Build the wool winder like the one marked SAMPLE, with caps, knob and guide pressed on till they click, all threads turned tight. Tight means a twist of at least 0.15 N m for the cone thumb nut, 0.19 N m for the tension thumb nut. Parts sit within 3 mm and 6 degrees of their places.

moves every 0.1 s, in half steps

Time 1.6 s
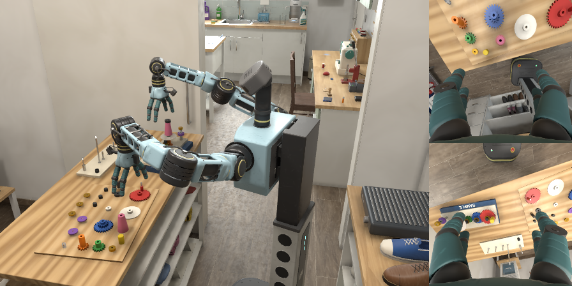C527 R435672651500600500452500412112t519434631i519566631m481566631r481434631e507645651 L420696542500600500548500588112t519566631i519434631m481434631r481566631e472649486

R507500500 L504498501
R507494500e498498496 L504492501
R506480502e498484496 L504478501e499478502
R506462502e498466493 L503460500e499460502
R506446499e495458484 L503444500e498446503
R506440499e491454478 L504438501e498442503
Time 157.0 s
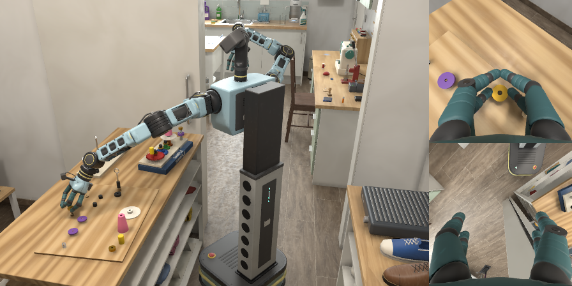C527 R530658808500600500426500432112t519434631i519566631m481566631r481434631e596639792 L344742572448579467447500585000t519506631i519493631m481479631r481520631e440662598

L511482518
L520470540500504500500
L528458560500506500500
L534454585500510500500e545482473
L538458603502512501500e542484476
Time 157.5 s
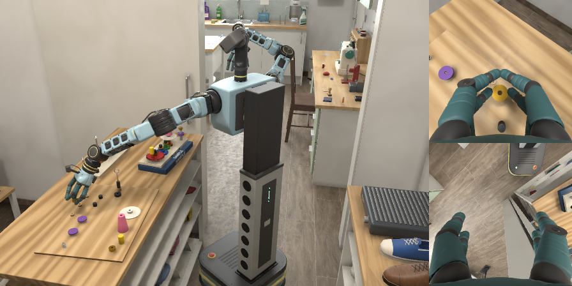C527 R530658808500600500426500432112t519434631i519566631m481566631r481434631e596639792 L348736581447579469450500587000t519506631i519493631m481479631r481520631e446659594

L541468617502512501500e533492482
L541478622500512500500
L538484627500514500500
L537488629500514500500t500498499
L533490631501514498500
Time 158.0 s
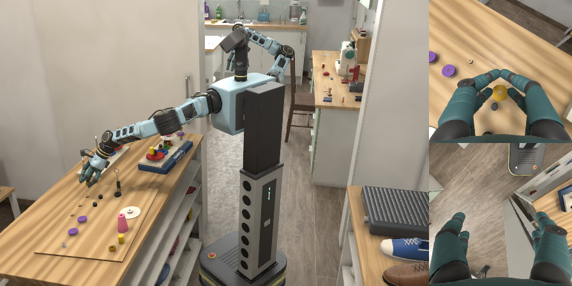C527 R530658809500600500426500432112t519434631i519566631m481566631r481434631e596639792 L356731606444578474458500591000t519506631i519493631m481479631r481520631e451657592

L529492633501514498500
L525492635501514498500
L521492633500514500500e458516524
L517492632502514501500i500503498e454520528
L511492633502514501500
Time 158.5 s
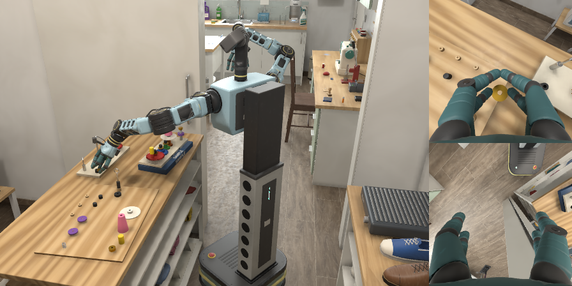C527 R530658809500600500427500432112t519434631i519566631m481566631r481434631e596639792 L360730634442579480468500595000t519506631i519493631m481479631r481520631e444659596

L509492633503514500500
L504490632501514498500
L500490634500514500500
L496492634500514500500
L491492633500514500500
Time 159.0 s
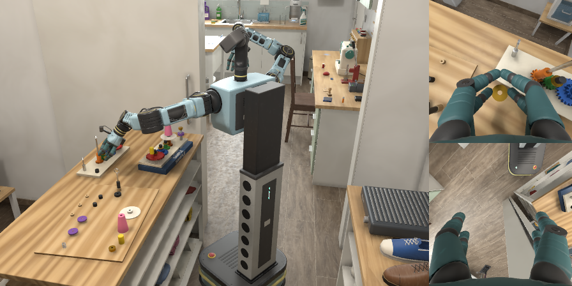C527 R530658809500600500427500432112t519434631i519566631m481566631r481434631e596639792 L360728663440579486477500597000t519506631i519493630m481479631r481520631e430663607

L488492630500514500500
L485490631502514501500
L483490631502514501500
L477492629502514501500
L472496629502514501500e458508608
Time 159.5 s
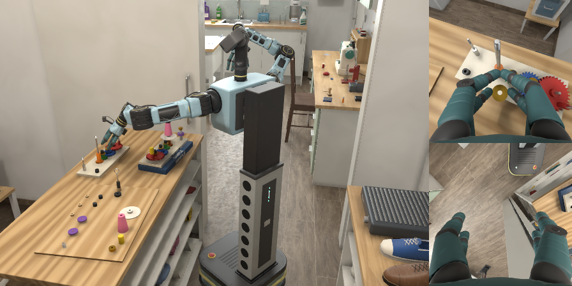C527 R530658809500600500427500432112t519434631i519566631m481566631r481434631e596639792 L356727690439579491487500599000t519506631i519493630m481479631r481520631e418667626

L470504625502514501500e465510611
L471510617502514501500
L472520601502512501500
L475526584502510501500
L480524560
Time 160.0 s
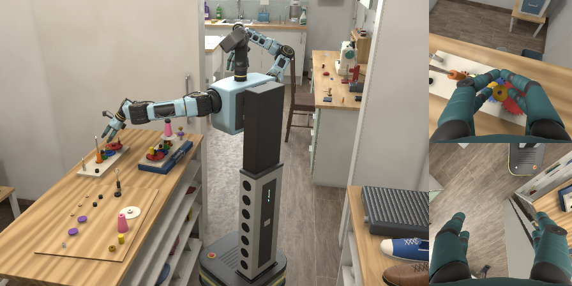C527 R531658809500600500427500432112t519434631i519566631m481566631r481434631e596639792 L350730714439579497495500600000t519506631i519493630m481479631r481520631e413670647

L487518538
L494510518
L498504506499502502500
hold
L500500497500502500500
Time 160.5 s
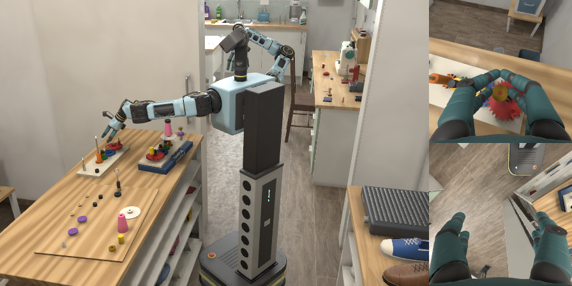C527 R531658809500600500427500432112t519434631i519566631m481566631r481434631e596639792 L348733720438579498497500600000t519506631i519493630m481479631r481520631e413671653

hold
hold
hold
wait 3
L501498496
hold
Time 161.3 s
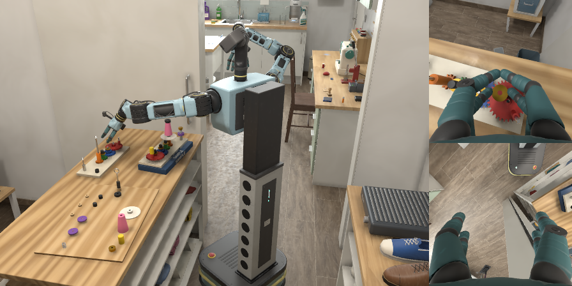C527 R531658809500600500427500432112t519434631i519566631m481566631r481434631e596639792 L348733720439579498497500600000t519506631i519493630m481479631r481520631e413671653

hold
hold
hold
Li500504499
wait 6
L506502505
L514504511
L521508518
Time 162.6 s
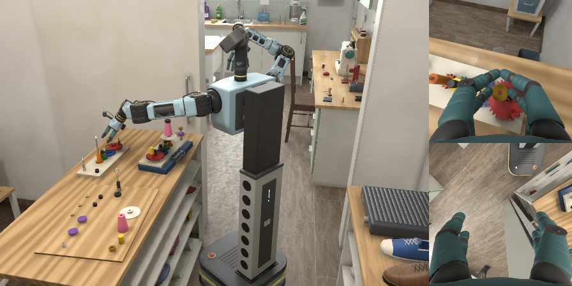C527 R531658809500600500426500432112t519434631i519566631m481566631r481434631e596639792 L348733720439579498497500600000t519506631i519493631m481479631r481520631e413671653

L525512523
L520512520
L515512513
L508510503
L504510501
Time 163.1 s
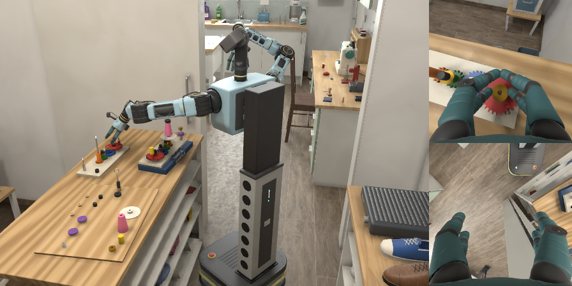C527 R531658809500600500427500432112t519434631i519566631m481566631r481434631e596639792 L352736724439579498497500600000t519506631i519493631m481479631r481520631e413673656

L501516498
L501520498
L501522498t500499499
L503518500
L501512498
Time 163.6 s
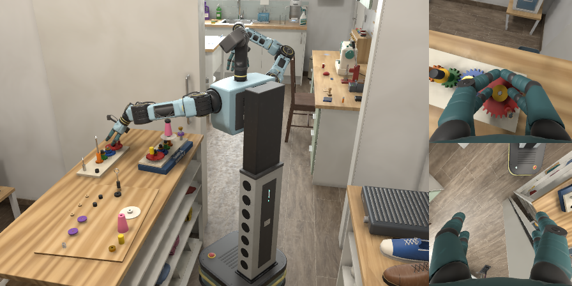C527 R531658809500600500426500432112t519434631i519566631m481566631r481434631e596639792 L352740724439579498497500600000t519506630i519493631m481479631r481520631e413674657

Lt500498499
hold
hold
hold
hold
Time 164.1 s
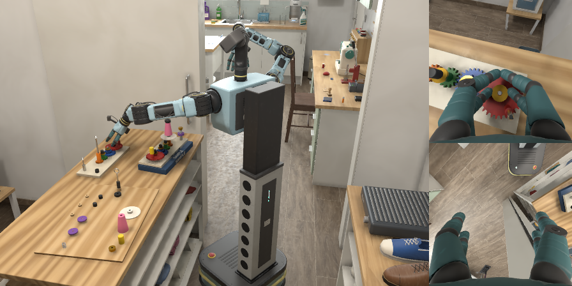C527 R531658809500600500426500432112t519434631i519566631m481566631r481434631e596639792 L352741724439579498497500600000t519507630i519493631m481479631r481520631e413674657

hold
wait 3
Lt500499500i500502499m500503499r500497499
Lt500507501i500493500m500500499r500501500
Lt500518501i500482501m500495500r500506500
L501498498t500522500i500478500m500493500r500508500
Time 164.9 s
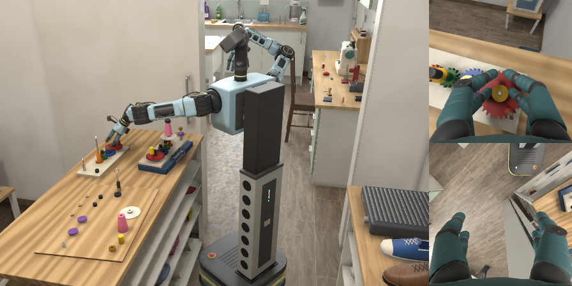C527 R531658809500600500426500432112t519434631i519566631m481566631r481434631e596639792 L352741724439579498497500600016t519517631i519484631m481477630r481523631e413674657

L501492498t500516500i500483500m500494501
L502480497
L502460497
L503442492
L509430477t500499500
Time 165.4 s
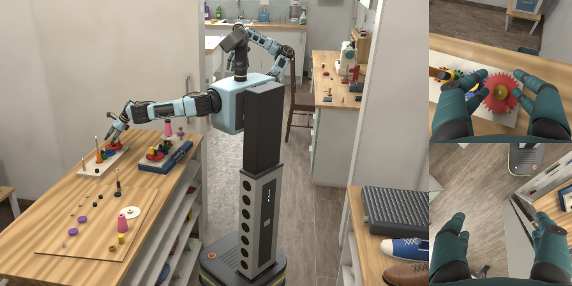C527 R531658809500600500427500432112t519434631i519566631m481566631r481434631e596639792 L352734723439579499498500600041t519529631i519471631m481472631r481528631e413672655

L517430453
L526446425501500498500i500501500
L532466399500500497500
L535484382
L535494375498500496500
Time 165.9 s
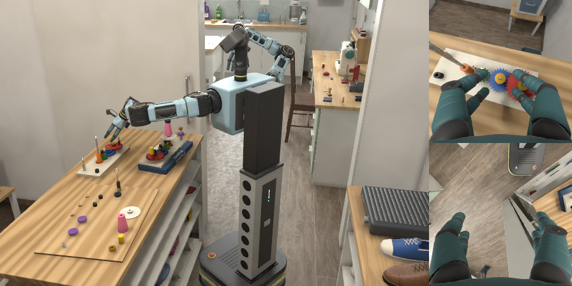C527 R531658809500600500426500432112t519434631i519566631m481566631r481434631e596639792 L357725706439579499498500600039t519528631i519472631m481472631r481528631e414668637

L535498372499498494500
L533498371
L529498370
L527498369499500494500
L523498368
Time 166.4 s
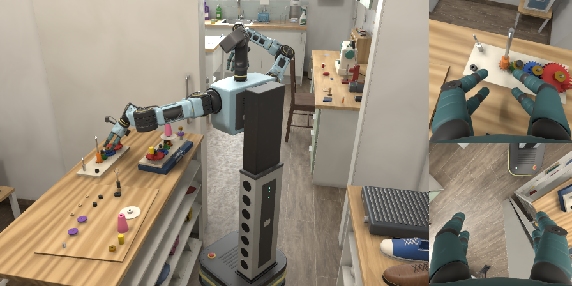C527 R531658809500600500426500432112t519434631i519566631m481566631r481434631e596639792 L363725682441581499498500600039t519528631i519472631m481472631r481528631e425664614

L520498368e578480408
L517498369500500497500e583486417
L515498369501500496500
L512498370
L509498367501500496500
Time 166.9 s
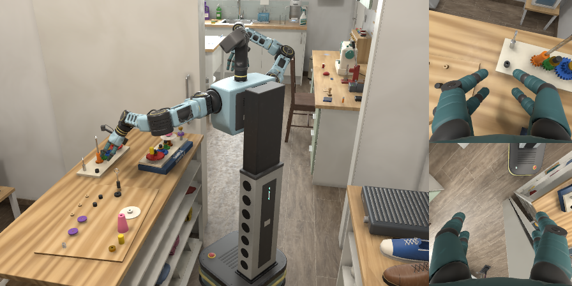C527 R531658809500600500426500432112t519434631i519566631m481566631r481434631e596639792 L367725652443582500498499600039t519528631i519472631m481472631r481528631e443660596

L506498368498498496500
L503500368498498496500
L499504370e565486473
L496508370500500497500e558492478
L493514371500500497500
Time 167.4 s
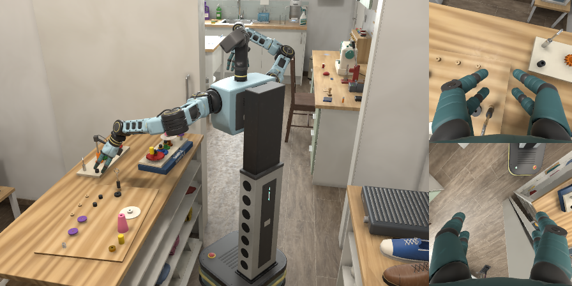C527 R530658809500600500426500432112t519434631i519566631m481566631r481434631e596639792 L366726625446584499498500600039t519528631i519472631m481472631r481528631e458657589

L493520375500500497500
L492532392
L493542415
L496552448
L499554472e485514504
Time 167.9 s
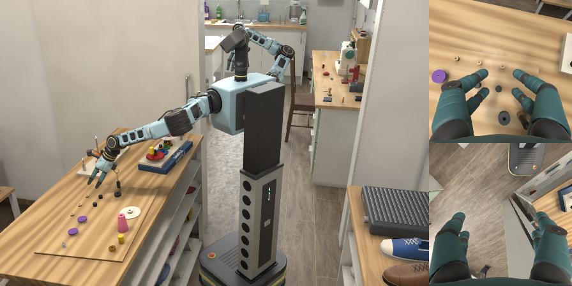C527 R530658808500600500426500432112t519434631i519566631m481566631r481434631e596639792 L365734606447585499498500600039t519528631i519472631m481472631r481528631e462656588

L501548488e485514504
L502536497e485514504
L503520500500500500500e490506503
Le497504500
hold
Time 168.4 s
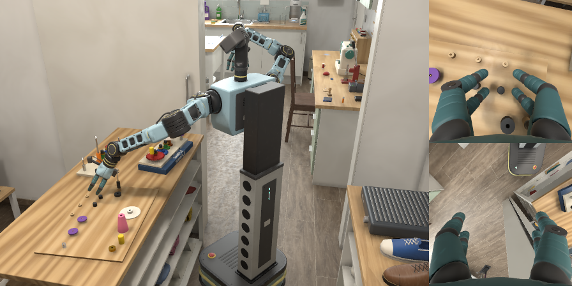C527 R530658809500600500426500432112t519434631i519566631m481566631r481434631e596639792 L365740605447585499498500600039t519528631i519472631m481472631r481528631e460658588

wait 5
L502498501
hold
hold
hold
L503510500t500495500i500505500m500506500r500495500
L503520500
L503536500t500495500
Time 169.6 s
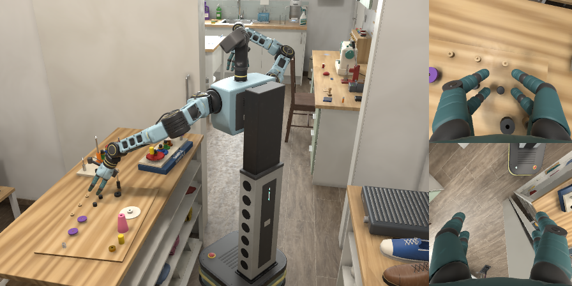C527 R530658809500600500426500432112t519434631i519566631m481566631r481434631e596639792 L365742605447585499498500600033t519524631i519475631m481475631r481525631e459659589

L502544501t500495500i500504500m500506500r500495500
L502540501501500498500t500495500i500504500m500506500r500496500
L503528500t500495500i500504500m500506500r500496500
L503514500t500495500i500504500m500506500r500496500
Lt500495500i500504500m500506500r500496500
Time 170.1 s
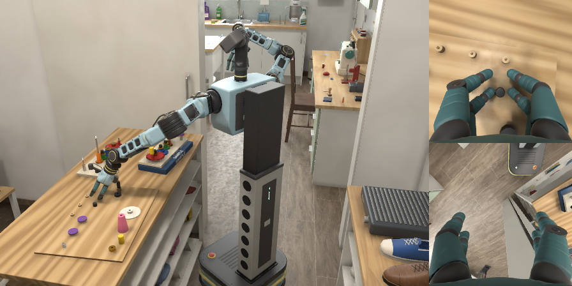C527 R530658809500600500426500432112t519434631i519566631m481566631r481434631e596639792 L365749606447585499498500600022t519518631i519480631m481482631r481520631e456660590

Lt500495500i500504500m500506500r500496500
L503500500t500495500i500504500m500506500r500496500
Lt500495500i500504500m500501500r500501500
Lt500495500i500504500
Lt500495500i500504500m500500499
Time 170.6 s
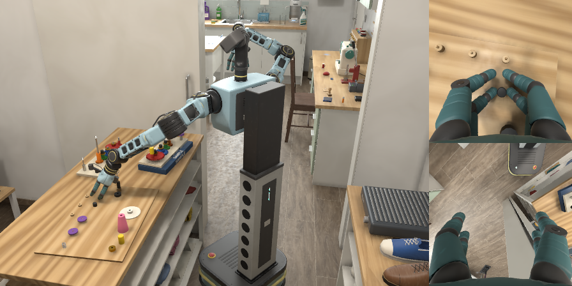C527 R531658809500600500426500432112t519434631i519566631m481566631r481434631e596639792 L365749606447585499498500600008t519510631i519486631m481487632r481519631e456660590

Lt500495500i500498500r500499500
Lt500498499i500502499m500505498r500496499
L503498500t500497497i500507497m500510496r500491497
L503492500t500494496i500513495m500515494r500486495
L503484500i500512495m500516494r500485495
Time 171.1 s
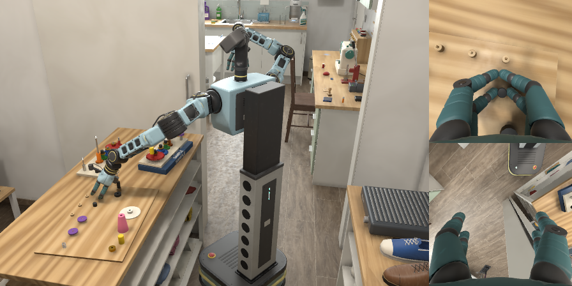C527 R530658809500600500426500432112t519434631i519566631m481566631r481434631e596639792 L365749606447585499498500600000t519504629i519491629m481489631r481518631e456660590

L501472498t500495498m500515494r500485495
L501464498t500501500i500499500m500506498r500494498
L503466500t500502501i500498501m500504499r500495499e514496495
L502472501e514500495
Lt500499500i500502499m500507497r500493498
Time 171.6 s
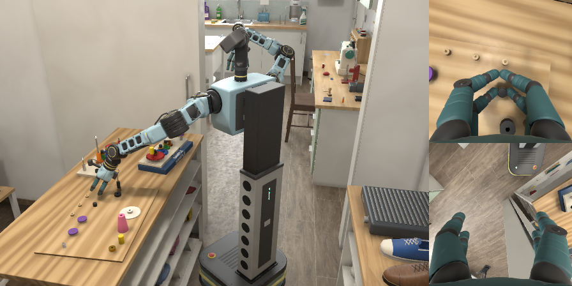C527 R530658809500600500426500432112t519434631i519566631m481566631r481434631e596639792 L365743606447585499498500600000t519506630i519490629m481488631r481518631e458659589

L501490498t500495498i500508497m500513495r500487496
Lt500493497i500510495m500515493r500485494
Lt500494497i500509496
Lt500501500i500499500m500506498r500494498
Lt500502501i500498501m500504499r500496499
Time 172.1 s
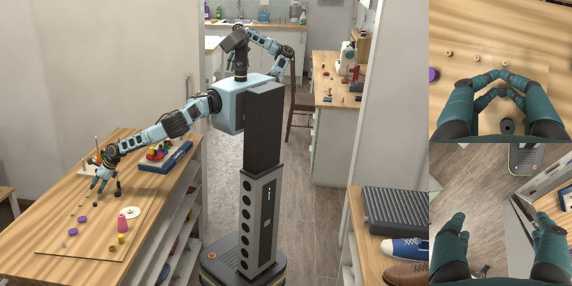C527 R530658809500600500427500432112t519434631i519566631m481566631r481434631e596639792 L365742605447585499498500600000t519504629i519492629m481489631r481518631e459659589

Li500498501m500505499
Lm500506498r500494498
Lt500496498i500506498m500511495r500489496
Lt500493496i500510495m500515492r500485494
L503490502m500515493
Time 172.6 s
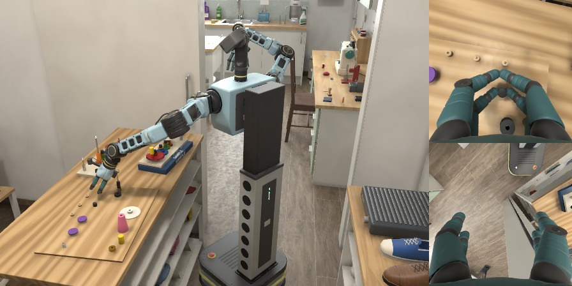C527 R530658809500600500426500432112t519434631i519566631m481566631r481434631e596639792 L365742605447585499498500600000t519505629i519492629m481489631r481518631e459659589

L504480508t500499500i500501500m500507497r500492498
L506462522500502500500t500502501i500498501m500504499r500495499
L508448540i500498501
L509446566500504500500m500505498
L510450592499506502500t500497499i500504498m500509496r500491497
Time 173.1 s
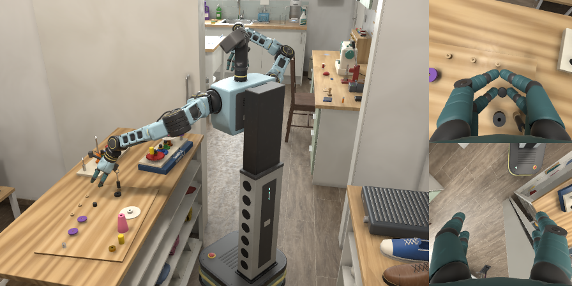C527 R530658808500600500426500432112t519434631i519566631m481566631r481434631e596639792 L365735611447585500499500600000t519506630i519490630m481489631r481518631e460657588

L510464612499508502500t500494497i500509496m500514493r500485494e481504506
L507474625500508500500t500493497i500510496m500515493e463512513
L504482630500508500500t500496498i500507497m500512494r500487495e447516521
L501486633500508500500t500502501i500498501m500504499r500495499e439514525
L497488635500508500500i500497501e432516532
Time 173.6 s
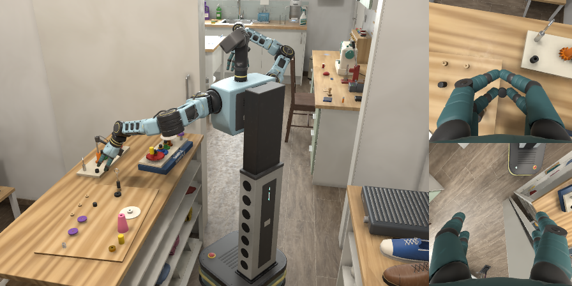C527 R530658809500600500426500432112t519434631i519566631m481566631r481434631e596639792 L366729637447585502504500600000t519505629i519492629m481489631r481518631e453659591

L493488634502508501500
L489488633502508501500t500500499i500500499m500506498r500494498
L485488631502508501500t500496498i500506497m500512495r500488496
L480486632500508500500t500493497i500510495m500515493r500485494
L477488632500508500500m500515493
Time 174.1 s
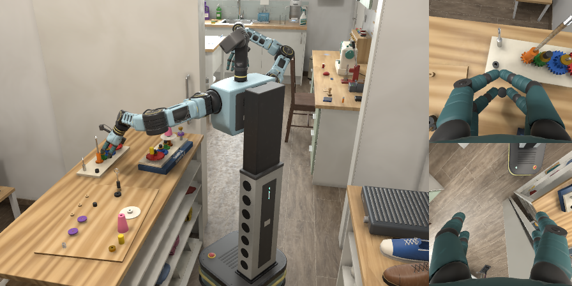C527 R530658809500600500427500432112t519434631i519566631m481566631r481434631e596639792 L363727665447585505510500600000t519504629i519492628m481489631r481518631e436662602

L471488630500508500500t500499500i500502500m500508497r500492497
L468490628502508501500t500502501i500498501m500504498r500496499
L466498624502508501500t500502501e434512596
L465508618502508501500m500505498e442508599
L466516604502508501500t500498499i500504499m500509497r500491497e453510597
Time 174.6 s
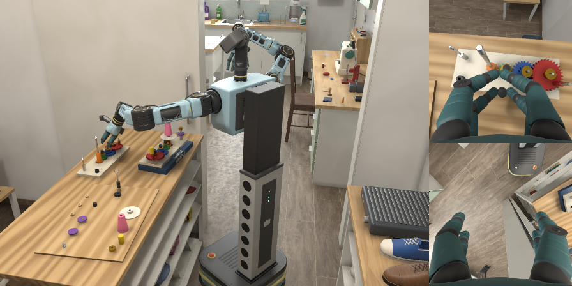C527 R530658809500600500427500432112t519434631i519566631m481566631r481434631e596639792 L356727692448585508515500599000t519506630i519490629m481489631r481518631e420665621

L467524588t500494497i500509496m500514494r500485495
L475524564502506501500t500493497i500510496m500515493r500485494
L484518543t500496498i500507497m500512494r500487495
L492510521t500502501i500498501m500504499r500496499
hold
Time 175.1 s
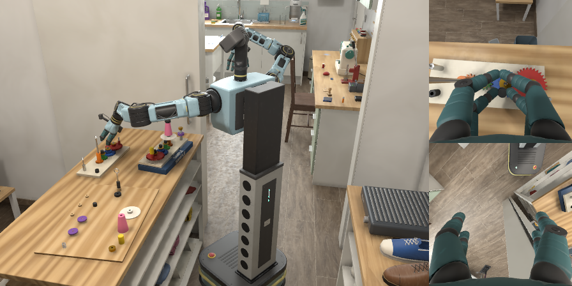C527 R530658809500600500427500432112t519434631i519566631m481566631r481434631e596639792 L351731706449585510519500598000t519505629i519492629m481489631r481518631e415667634

Li500498501
Lt500499500i500500499m500506498r500494498
Lt500496498i500506497m500512495r500488496
Lt500493497i500510496m500515493r500485494
Lt500494497
Lt500499500i500501500m500508497r500492498
Lt500502501i500497501m500504499r500496499
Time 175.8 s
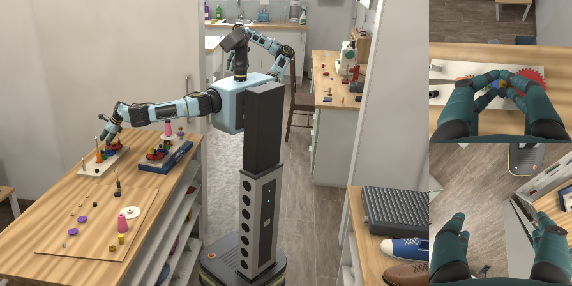C527 R531658809500600500426500432112t519434631i519566631m481566631r481434631e596639792 L350731706448585510519500598000t519505629i519492629m481489631r481518631e415667634

Lm500504498
Lt500501500
Lt500497499i500504499m500509496r500491497
Lt500494497i500510496m500514494r500486495
Lt500493497m500515494r500485494
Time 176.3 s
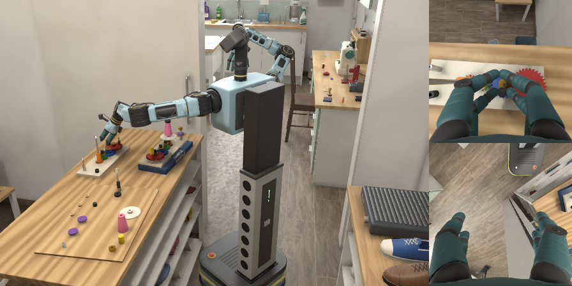C527 R531658809500600500426500432112t519434631i519566631m481566631r481434631e596639792 L350731706448585510519500598000t519505630i519492629m481489631r481518631e415667634

Lt500496498i500507497m500513495r500487495
L498500499t500502500i500498500m500504498r500495498
L495504504m500504498
L490508507i500498500
L487512511499500502500t500499500i500501500m500506498r500494498
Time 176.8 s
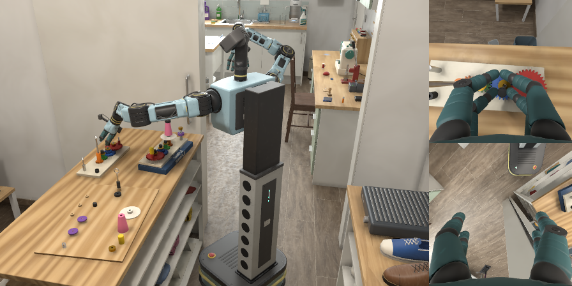C527 R531658809500600500426500432112t519434631i519566631m481566631r481434631e596639792 L349732706448585510519500598000t519506629i519490629m481489631r481518631e415668636

L489514512t500496498i500506497m500512495r500489496
L492514507t500493497i500510496m500515493r500485494
L498514503500500500500
L500514500t500499500i500501500m500507497r500492498
L501516498t500502501i500498501m500504499r500496499
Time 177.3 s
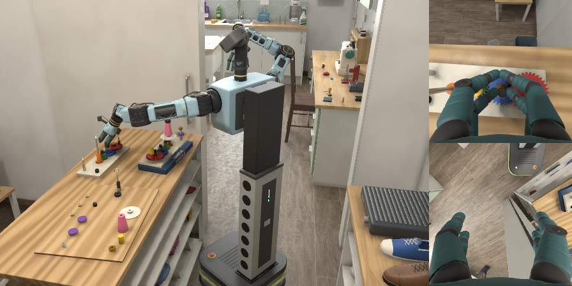C527 R531658809500600500427500432112t519434631i519566631m481566631r481434631e596639792 L348735708448585510519500598000t519504629i519492629m481489631r481518631e414669639

L501516498i500498501
L501514498
Lt500497499i500504498m500509496r500491497
Lt500494498i500509496m500514494r500485495
Lt500493497i500510495m500515493
